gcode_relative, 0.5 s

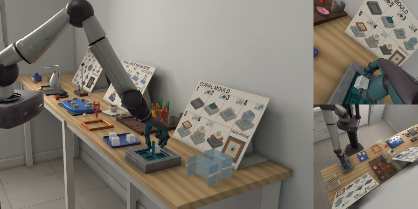R 607 142 59, 0 -1 -100, 81 59 0, 33, tips 14 22 124, 24 69 126, 6 70 125, -10 43 56, -22 42 51. Base. Camera 754 -1174 573, -11 96 -25, 99 12 3

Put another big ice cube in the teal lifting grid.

G91 G1 X-30.4 Y24.0 Z38.6 A0.4 B0.4 C-2.5 S33.1
M100 (index) 0.1 1.3 0.0
M100 (ring) 0.5 -2.5 6.7
M100 (little) 0.1 -1.6 4.6
